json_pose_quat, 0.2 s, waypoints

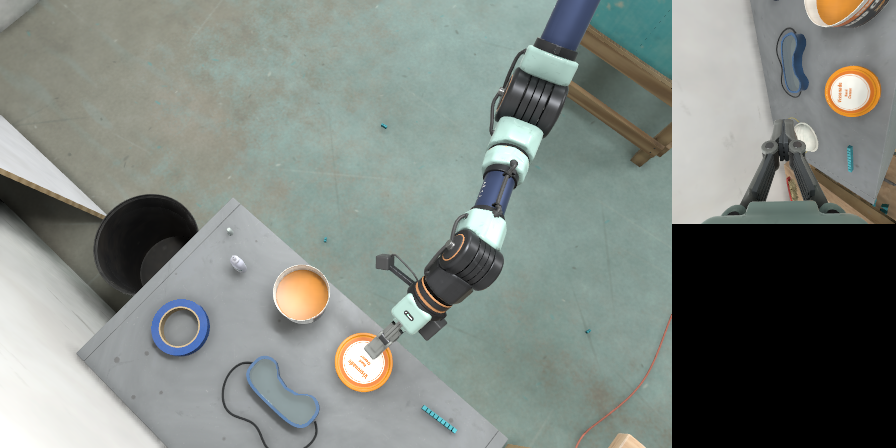R 716 144 210, 75 -11 -65, -64 10 -76, 0. Base. Camera 840 165 1230, -23 -20 -95, -66 75 0
{"arm": {"position": [0.716, 0.144, 0.210], "rotation": [0.274, -0.591, 0.689, -0.318], "gripper": 0.000}, "base": [0.000, 0.000, 0.000]}

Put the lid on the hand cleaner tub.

{"arm": {"position": [0.716, 0.144, 0.187]}}
